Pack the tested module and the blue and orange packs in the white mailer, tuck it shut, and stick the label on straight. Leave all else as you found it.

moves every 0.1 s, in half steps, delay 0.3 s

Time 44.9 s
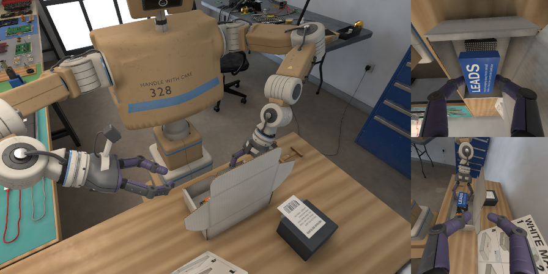C544 R475594320580554526541482411030t500477646i500523646e378569341 L521650360460589479547500412050t500535646i500468647e574569421

L501548504
L501530504
L500514502
L500504502
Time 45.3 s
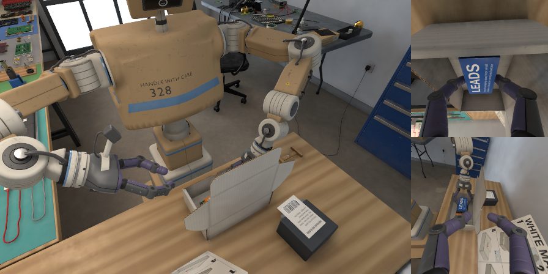C544 R475594320580554526541482411030t500477646i500523646e378569341 L521663358459589479547501412050t500535646i500468647e573577419

hold
hold
R515508504505498495500 Lt500496499i500505499
R533520504515498490500 Lt500501500i500501500
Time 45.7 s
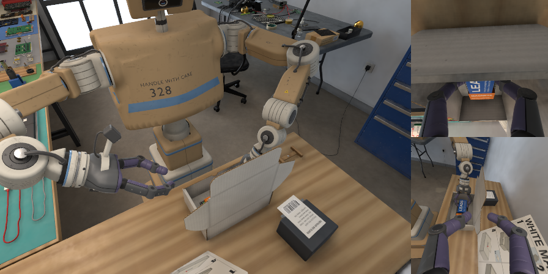C544 R475594320580554526541482411030t500477646i500523646e378569341 L521668358460589479547500412050t500535646i500468647e572580418

R553534503526494485500 Lt500502500i500498500
R565542504533492478500 L500490502t500504500i500496500
R565540504531492478500 L501476504t500508500i500490500
R551532508524492483500 L501458504t500506500
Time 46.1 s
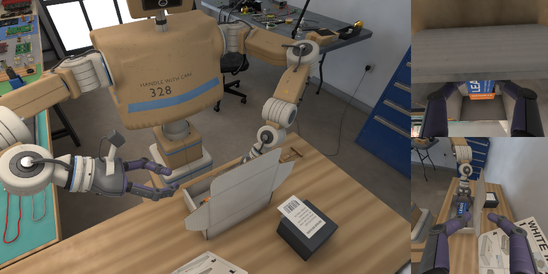C544 R477596320581551528542483411030t500477646i500523646e381572340 L521668358460589479547500412051t500535646i500468647e572580418

R534518510515496488500 L503434506494502501500t500503500i500494500
R517508508507500493500 L507416511488506500500i500498500e519448526
R507500505502500498500 L519404520478510499500t500499500
L530402528468514500500
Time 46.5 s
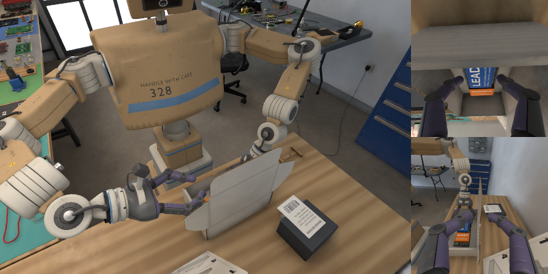C544 R491604321585530544546498411030t500477646i500523646e393583337 L521664358460589478547500412066t500543646i500460647e573578419

L544400533462516501500
L557402533464516501500
L566406526472514504500
L575412517478512505500
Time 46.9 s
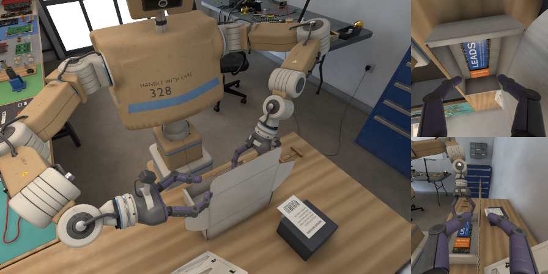C544 R493606321585526546547500412030t500477646i500523646e395585336 L524647361459586469543488410068t500543646i500458647e582567430

L589430499493506507500
L594454482509498509500e497482504
L591480468526492511500e477476459
L578502466535488510500
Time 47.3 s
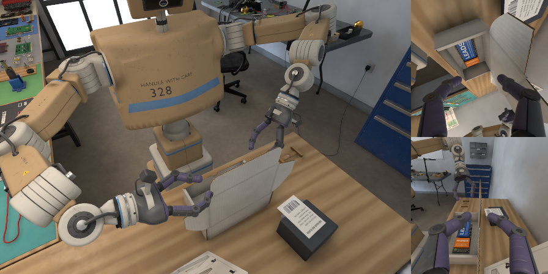C544 R493606321585526545547500412030t500477646i500523646e395585336 L536627366454576454534467412068t500542646i500458647e592563451

L557512471539484509500
L534516480535484506500
L513512490523490503500
L502506498512494500500
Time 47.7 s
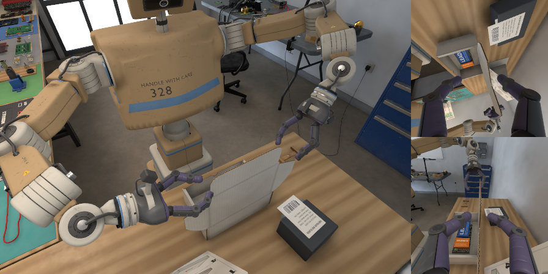C544 R493606321585526545547500412030t500477646i500523646e395585336 L557620361449577462539481410068t500542646i500458647e589559446

hold
hold
hold
hold
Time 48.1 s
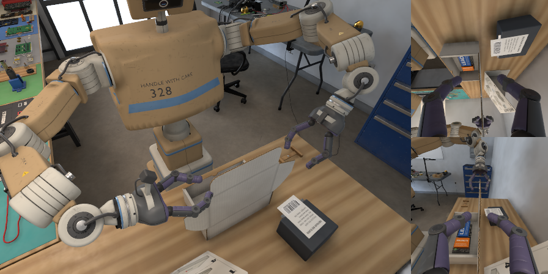C544 R493606321585526545547500412030t500477646i500523646e395585336 L562622358449582473546499411068t500542646i500458647e582558435

L498498502
R499496504
L498500502
hold
L498498502
hold
Rt500504500i500496500 Lt500494500i500506500
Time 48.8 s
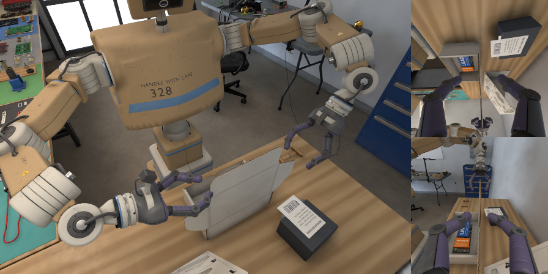C544 R493606321585526545547500412030t500477646i500523646e395585336 L562623358449582473547500412068t500542646i500458647e582558435

R501498504 Lt500488500i500512500
R505498505 Lt500488500i500512500
R511502511t500504500i500496500 Lt500488500i500512500
R518504514t500504500i500496500 Lt500496499i500506499
R522504515i500496500 Lt500485496i500522494
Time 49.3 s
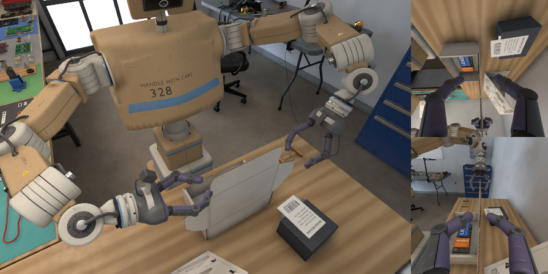C544 R493606321585526545547500412023t500480646i500520646e395585336 L562623358449582473547500412053t500534646i500465647e582558435

R524504515t500504500i500496500 Lt500496499i500506498
R520502514t500504500i500496500 Lt500485496i500521493
R511500511i500496500 Lt500504502i500494503
R505500507t500504500i500496500
